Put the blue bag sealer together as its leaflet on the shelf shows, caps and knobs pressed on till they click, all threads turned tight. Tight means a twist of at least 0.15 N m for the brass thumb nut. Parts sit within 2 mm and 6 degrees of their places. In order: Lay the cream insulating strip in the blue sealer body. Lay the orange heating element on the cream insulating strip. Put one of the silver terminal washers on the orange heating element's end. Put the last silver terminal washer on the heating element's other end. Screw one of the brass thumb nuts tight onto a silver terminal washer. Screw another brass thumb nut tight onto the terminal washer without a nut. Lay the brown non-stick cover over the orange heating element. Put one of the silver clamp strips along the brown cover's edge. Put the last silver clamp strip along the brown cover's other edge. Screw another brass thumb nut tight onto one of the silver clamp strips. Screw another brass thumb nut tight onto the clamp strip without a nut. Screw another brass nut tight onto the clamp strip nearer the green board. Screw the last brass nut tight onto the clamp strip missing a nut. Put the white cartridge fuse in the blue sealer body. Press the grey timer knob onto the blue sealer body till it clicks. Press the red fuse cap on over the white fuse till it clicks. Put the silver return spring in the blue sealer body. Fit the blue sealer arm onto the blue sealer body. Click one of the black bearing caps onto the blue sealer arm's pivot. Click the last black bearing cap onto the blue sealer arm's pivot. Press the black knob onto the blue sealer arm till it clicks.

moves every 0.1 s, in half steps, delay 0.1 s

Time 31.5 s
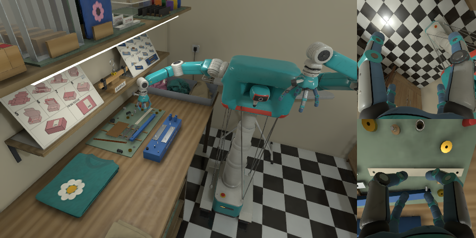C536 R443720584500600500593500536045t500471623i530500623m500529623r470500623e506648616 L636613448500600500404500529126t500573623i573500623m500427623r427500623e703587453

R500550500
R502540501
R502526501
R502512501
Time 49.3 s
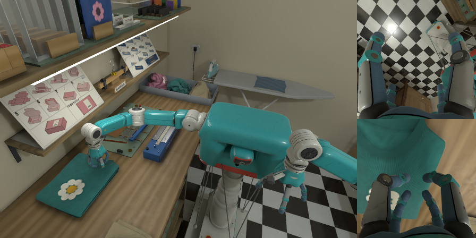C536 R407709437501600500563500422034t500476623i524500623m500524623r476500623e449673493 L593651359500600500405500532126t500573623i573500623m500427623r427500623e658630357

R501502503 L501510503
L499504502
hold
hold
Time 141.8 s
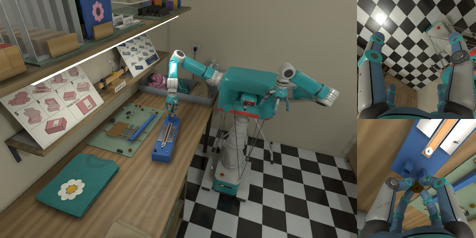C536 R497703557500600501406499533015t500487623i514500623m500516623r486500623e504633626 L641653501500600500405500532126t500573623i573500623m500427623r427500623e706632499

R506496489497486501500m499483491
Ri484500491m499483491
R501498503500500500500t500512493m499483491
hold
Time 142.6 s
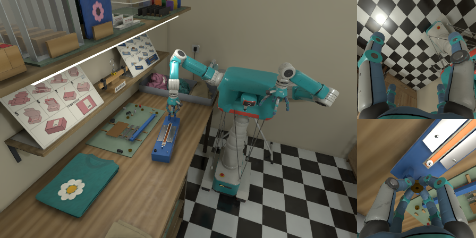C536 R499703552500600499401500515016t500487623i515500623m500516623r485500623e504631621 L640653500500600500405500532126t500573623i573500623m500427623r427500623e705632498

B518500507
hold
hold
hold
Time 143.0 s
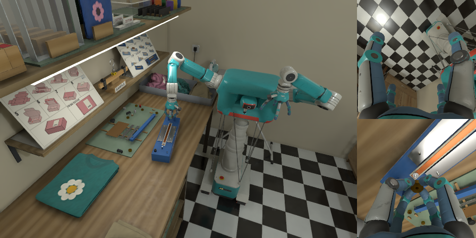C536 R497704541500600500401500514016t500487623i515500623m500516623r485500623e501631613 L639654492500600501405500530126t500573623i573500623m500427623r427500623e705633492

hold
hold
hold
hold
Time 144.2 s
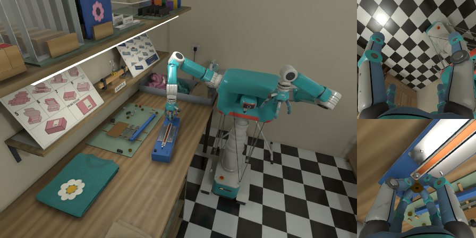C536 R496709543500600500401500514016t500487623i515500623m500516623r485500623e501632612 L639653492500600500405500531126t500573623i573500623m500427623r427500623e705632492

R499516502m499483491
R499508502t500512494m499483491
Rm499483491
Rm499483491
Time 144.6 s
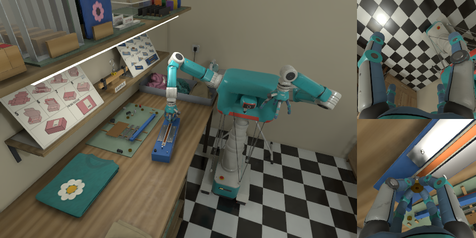C536 R496713543500600500401500514016t500487623i515500623m500516623r485500623e501632611 L639653492500600500405500531126t500573623i573500623m500427623r427500623e705632492

Rm499483491
R502498501m499483491
R502500501m499483491
R502504501m499483491
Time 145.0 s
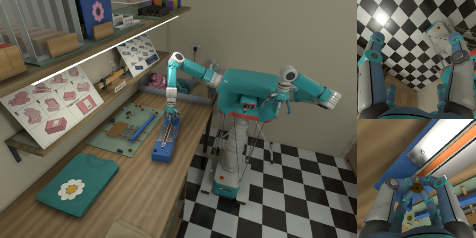C536 R496713543500600500401500514016t500487623i515500623m500516623r485500623e501632611 L639653492500600500405500531126t500573623i573500623m500427623r427500623e705632492

R500506500m498483491
R500508500m498483491
R501508503m498483491
R501506503m498483491
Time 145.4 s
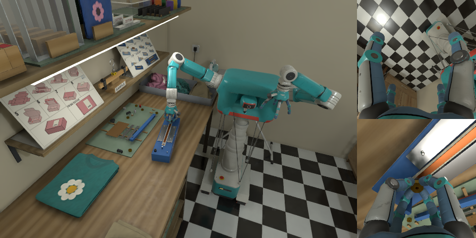C536 R496715543500600499401500514016t500487623i515500623m500516623r485500623e501632610 L639653492500600500405500531126t500573623i573500623m500427623r427500623e705632492

R500506500m498483491
R500506500m498483491
Rm498483491
R502496501t500514492i481499488m498480488r521499488
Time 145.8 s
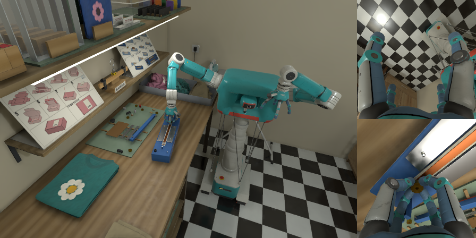C536 R496717543500600500401500514016t500487623i515500623m500516623r485500623e501632609 L639653493500600500405500531126t500573623i573500623m500427623r427500623e705632492

Rm498480488
Rm498480488
Ri481499489m498480488
Rm498479488
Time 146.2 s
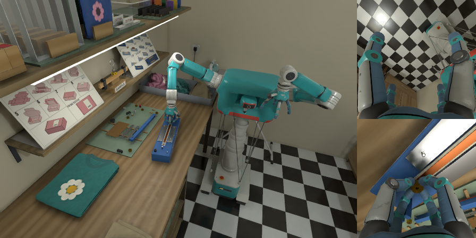C536 R496717543500600500401500514016t500487623i515500622m500516623r485500623e501632609 L639653492500600500405500531126t500573623i573500623m500427623r427500623e705632492

Rm498480488
R499498502506500501500t500511494i484499492m498483491r517499491
R500498500520500497500m498483491r517499491
R501498498527510497500i484499491m498483491r517499491
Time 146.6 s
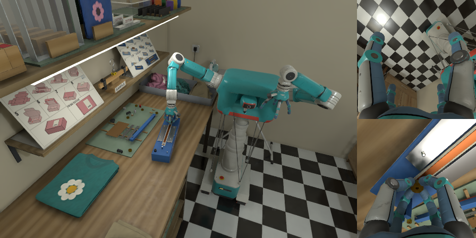C536 R496717543500600501401499514016t500487623i515500623m500516623r486500623e502631607 L639653493500600500405500531126t500573623i573500623m500427623r427500623e705632492

R501498498517534502500i484499491m498483491r517499491
R502498501505562507500i484499492m498483491
R501498503500590512500i485499492m498483491r518499490
R501498503501606514500t500512493i484499491m498481489r519499489
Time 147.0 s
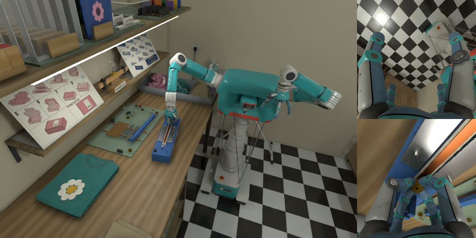C536 R496717543501599514408496538016t500487623i514500622m500516623r485500624e505628598 L639653492500600500405500531126t500573623i573500623m500427623r427500623e705632492

R501498503503612515500t499512494i484499492m498482490
R503498504503612515500t499513493i482499490m498480489r520499488e509492489
R503498504503612515500t499514492i480499489m498478487r522499487e503498495
R503498504503612515500t499516491i477499486m498476485r524499485e498502499
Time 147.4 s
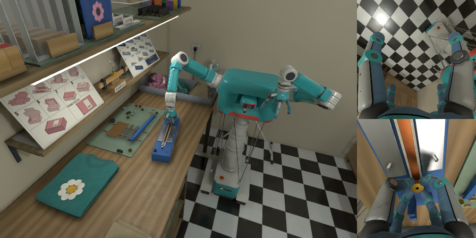C536 R496717543501599514466487593016t500487623i515500622m500516623r486500623e507625596 L639653492500600500405500531126t500573623i573500623m500427623r427500623e705633492

R503498504503612515500m498476485
R503498504504614514500m498476485r523500486e499502497
R504498505504614514500m498476485
R504498505503612515500m498476485e500502500
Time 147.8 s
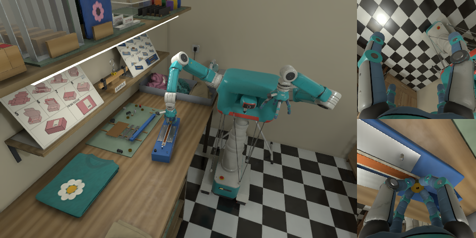C536 R496717543502599515550486586015t500487623i515500623m500516623r486500623e507626595 L639653492500600500405500531126t500573623i573500623m500427623r427500623e705632492

R504498505503612515500m498476485e498504504
R504498505503612515500m498476485e499502502
R505498503504612514500m498477485r522500487e499500502
R505498503504614514500m498477486e501498498
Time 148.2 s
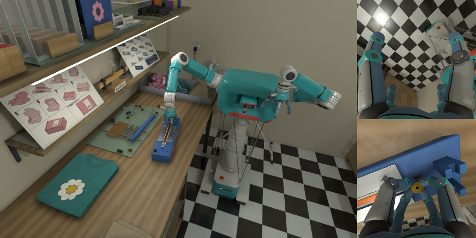C536 R495717543503599515598495519015t500487623i515500623m500516623r486500622e507626595 L639653492500600500405500531126t500573623i573500623m500427623r427500623e705633492

R505498503503614515500m498477486e499500502
R505498503502604513500t500510495i485500492m499486493r514500493
R506498501501586510500t500502499i497500499m500497499r503500499e499502502
R506494501502552505500t500499500i501500500m500501500r499500500
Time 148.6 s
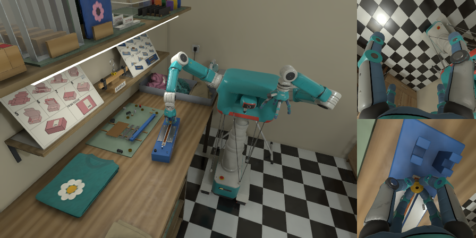C536 R496717543504599514580505440015t500486623i515500623m500515622r486500623e507625596 L639653492500600500405500531126t500573623i573500623m500427623r427500623e705632492

R504484500501496498500t500498499i503500500m500503500r498500500
R504476502499446493500t500498499i504500500m500504500r498500499e491506516
R502480501497412489500t500494499i507500500m500506500r496500499e488512518
R501490503498394487500t500493500m500506501r494500500e489514512
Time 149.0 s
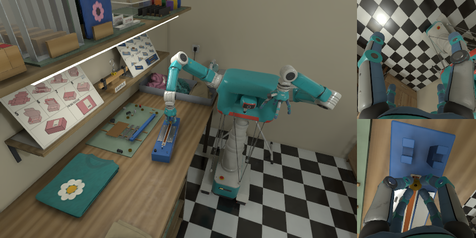C536 R496714543504599514578506437021t500483623i518500623m500517622r483500623e506626598 L639653492500600500405500531126t500573623i573500623m500427623r427500623e705632492

R499494502499390486500e494510503
R500496500497390485500
R500498500497390485500r498500500
R501498503499390486500
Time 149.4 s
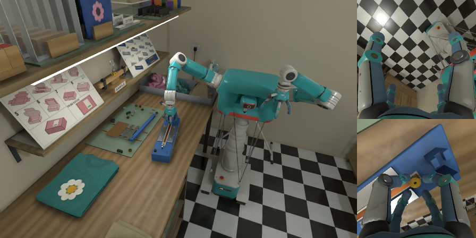C536 R496713543503599515599495514033t500477623i523500623m500523623r478500623e505628600 L639653492500600500405500531126t500573623i573500623m500427623r427500623e705633492

R501496503497390485500
R501498503497390485500
R501498503497390485500
R500496500497388485500
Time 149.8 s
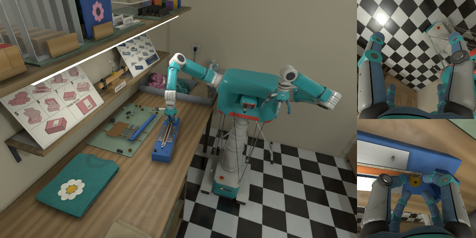C536 R496713543502599515555486582033t500476623i523500623m500523623r477500623e503630601 L639653492500600500405500531126t500573623i573500623m500427623r427500623e705633492

R500498500499388486500
R501498503499390486500
R501498503497390485500
R501498503497390485500e502494501
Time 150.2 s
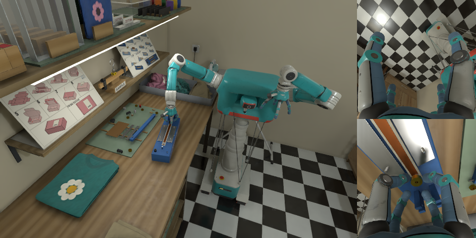C536 R496713543501599515474485595033t500476623i523500623m500523623r477500623e503631601 L639653492500600500405500531126t500573623i573500623m500427623r427500623e705633492

R502498501497390485500
R503496499497388485500
R499498502497388485500e502498501
R499498502497390485500
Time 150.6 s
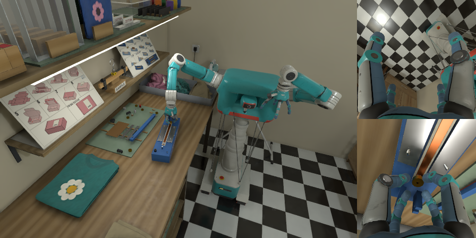C536 R496713543501599514410495544033t500476623i523500623m500523623r477500623e502631602 L639653492500600500405500531126t500573623i573500623m500427623r427500623e705632492

R502502501497390485500
R501508503499396486500e500502496
R499514502499416490500
R500514500499442493500t500505500i495500500m500495500r504500500
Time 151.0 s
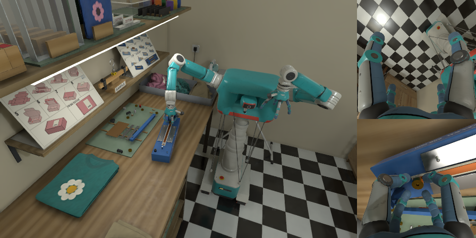C536 R496715543502599513407507465033t500476623i523500623m500523623r477500623e503631602 L639653493500600500405500531126t500573623i573500623m500427623r427500623e705633492

hold
R499500502498498499500t500505500i495500500m500495500r504500500
Rt500505500i495500500m500495500r505500500
Rt500505500i495500500m500495500
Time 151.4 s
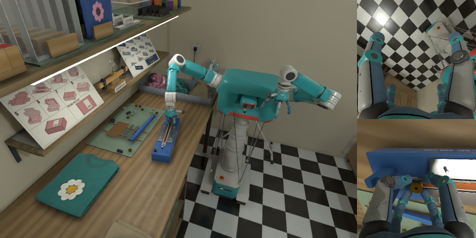C536 R496717543502599513419509443025t500481623i519500623m500519623r480500623e502632601 L639653492500600500405500531126t500573623i573500623m500427623r427500623e705633492

Rt500505500i495500500m500495500r505500500
Rt500501500i495500500m500500499r505500500
R501498503501510503500t500503498i496500498m500495497r504500498
R501498503502534505500t500510495i487500493m500485492r513500493
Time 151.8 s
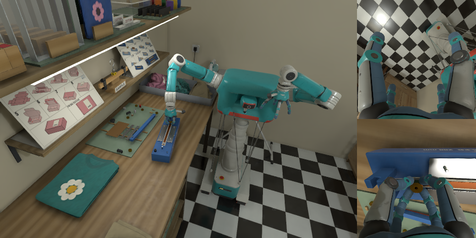C536 R496717543502599513418509443019t500484624i516500624m500517624r483500624e502632601 L639653492500600500405500531126t500573623i573500623m500427623r427500623e705633492

R502498501502562508500t500515491i479500486m500477487r521500487
R502496501503588511500t500517491i476500485m500474485r523500486
R504496502502602513500t500516491m500475485
R503496504501608514500
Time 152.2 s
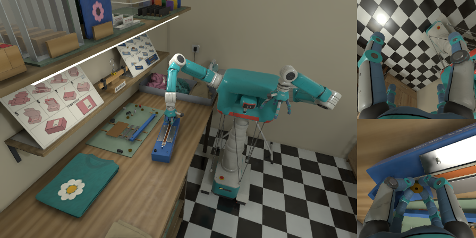C536 R496717543502599514404505474016t500486622i514500623m500516623r484500623e504630599 L639653492500600500405500531126t500573623i573500623m500427623r427500623e705633492

R503494504503610515500
R503496504503610515500
R503496504503610515500e510488490
R503496504503610515500
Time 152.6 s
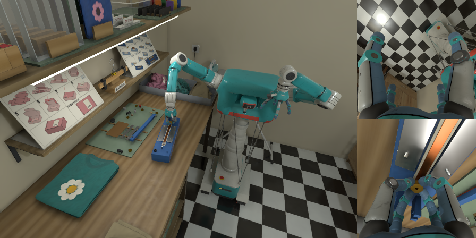C536 R496717543502599514421493561015t500487622i514500623m500516623r485500622e506627597 L639653492500600500405500531126t500573623i573500623m500427623r427500623e705633492

R503496504503610515500e504494493
R504496505503610515500e498500499
R504496505503610515500e501500498
R504496505504610514500e502500496
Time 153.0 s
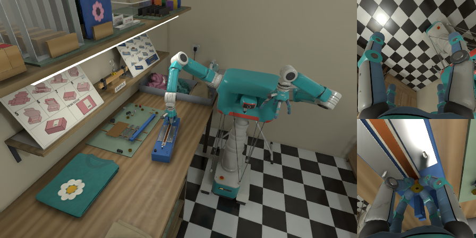C536 R496717543502599514493486599015t500487622i514500623m500516623r485500622e507626596 L639653492500600500405500531126t500573623i573500623m500427623r427500623e705632492

R505496503504610514500e502498496
R505496503504610514500i476501484r520501488e500500500
R505496503503610515500e501500498
R505496503503610515500e500500500
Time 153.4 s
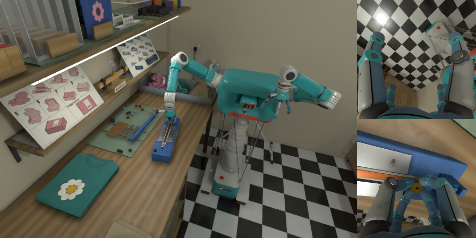C536 R496717543503599514570488571015t500487622i515500623m500515623r486500621e507626596 L639653492500600500405500531126t500573623i573500623m500427623r427500623e705632492

R505496503504610514500e501500498
R505496503504610514500m501476484r519501489e500500500
R505496503504610514500e499500502
R505496503501610514500i475501484m501476485r519501490e502498501
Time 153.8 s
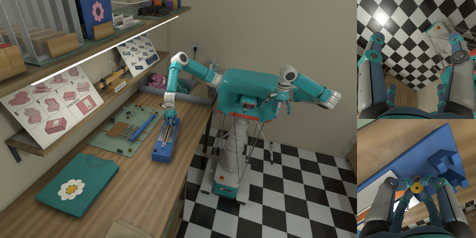C536 R496717543503599514600498495015t500486623i515500623m500515623r486500621e507626596 L639653492500600500405500531126t500573623i573500623m500427623r427500623e705632492

R506496501502604513500t500510495i484501491m501485492r512501494e503498499
R506496501503584511500t500502499i497500499m500497499r503500499
R506492501502548505500t500499500i502500500m500501500r499500500e496502503
R504482500501496498500t500498500i503500500m500503500r498500500e488512518
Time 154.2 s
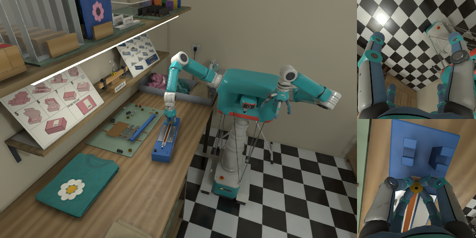C536 R496717543503599514569508428017t500485623i515500623m500515623r485500622e508625596 L639653492500600500405500531126t500573623i573500623m500427623r427500623e705633492

R504478502499448493500t500498499i504500500m500504500r498500499
R502480501498412487500t500495499i507500500m500507500r495500499
R500488500497394485500t500494500i507500500r494500501
R499496502499390486500t500495500m500505500
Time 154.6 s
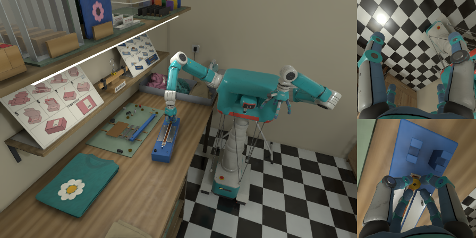C536 R496714543503599514583505444022t500482623i518500623m500518623r482500622e505627599 L639653492500600500405500531126t500573623i573500623m500427623r427500623e705633492

R501498503499390486500
R501496503497390485500i501500500
R499496502497390485500
R499498502497390485500
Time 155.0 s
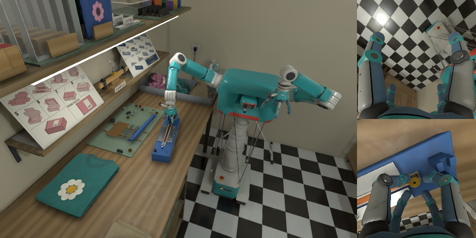C536 R496713543503599515594492534033t500477623i524500623m500524623r477500623e504629600 L639653492500600500405500531126t500573623i573500623m500427623r427500623e705633492

R502498501497390485500
R502498501497390485500
R499498502497390485500
R499496502497388485500e500498504
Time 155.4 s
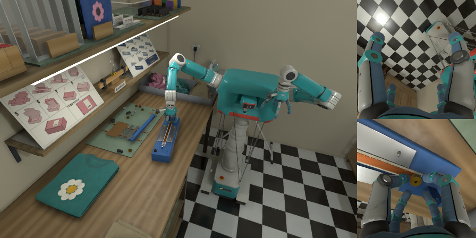C536 R496713543503599515537485592034t500477623i524500623m500524623r477500623e503631601 L639653492500600500405500531126t500573623i573500623m500427623r427500623e705633492

R502496501497388485500
R502498501497390485500
R501498503497390485500e501498503
R499496502496390486500
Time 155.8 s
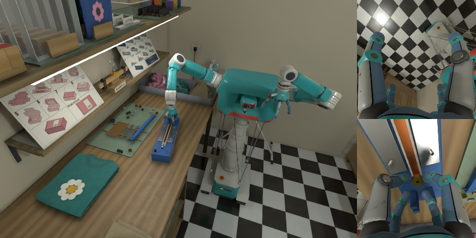C536 R496713543502599515454488588034t500477623i524500623m500524623r477500623e503631601 L639653492500600500405500531126t500573623i573500623m500427623r427500623e705632492

R502496501496390486500
R501498503499390486500e500500500
R499500502499388486500
R500504500497388485500e502498496
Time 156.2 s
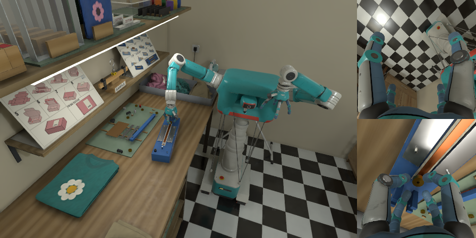C536 R496713543502599514403498525034t500476623i524500623m500524623r477500623e503631602 L639653493500600500405500531126t500573623i573500623m500427623r427500623e705632492

R501510503499398486500
R502512501500416488500
R502514501498442492500t500505500i495500500m500495500r504500500
hold
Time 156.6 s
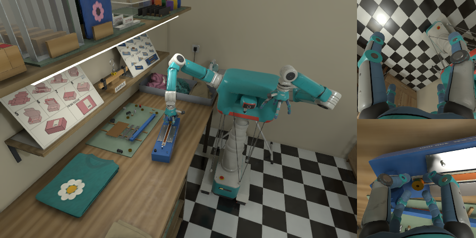C536 R496716543502599514413509452034t500477623i524500623m500524623r477500623e503631601 L639653492500600500405500531126t500573623i573500623m500427623r427500623e705632492

Ri494500500r505500500
R499496502500502500500t500505500i494500500m500495500r505500500
Ri494500500m500495500r505500500
Rt500505500i494500500m500495500r505500500
